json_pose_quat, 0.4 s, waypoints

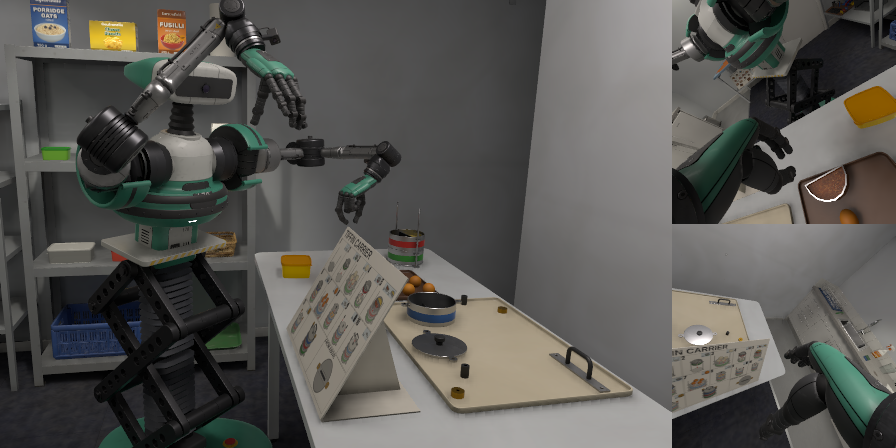R 494 -137 1275, 0 0 -100, 100 0 0, 96, tips 15 -12 123, 21 106 124, 4 106 125, -13 107 122, -28 104 102. L 336 384 978, -1 0 -100, 57 82 -1, 17, tips 15 -31 124, 24 -63 125, 6 -63 126, -10 -40 66, -22 -39 60. Base. Camera 1206 -971 1312, -55 81 -21, 82 57 3
{"right": {"position": [0.494, -0.137, 1.275], "rotation": [0.000, -0.708, -0.707, 0.000], "gripper": 0.096, "thumb": [0.015, -0.012, 0.123], "index": [0.021, 0.106, 0.124], "middle": [0.004, 0.106, 0.125], "ring": [-0.013, 0.107, 0.122], "little": [-0.028, 0.104, 0.102]}, "left": {"position": [0.336, 0.384, 0.978], "rotation": [0.006, -0.297, -0.955, 0.003], "gripper": 0.017, "thumb": [0.015, -0.031, 0.124], "index": [0.024, -0.063, 0.125], "middle": [0.006, -0.063, 0.126], "ring": [-0.010, -0.040, 0.066], "little": [-0.022, -0.039, 0.060]}, "base": [0.000, 0.000, 0.000]}

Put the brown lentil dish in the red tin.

{"right": {"position": [0.494, -0.136, 1.275]}, "left": {"position": [0.335, 0.384, 0.830], "rotation": [0.005, -0.297, -0.955, 0.003]}}
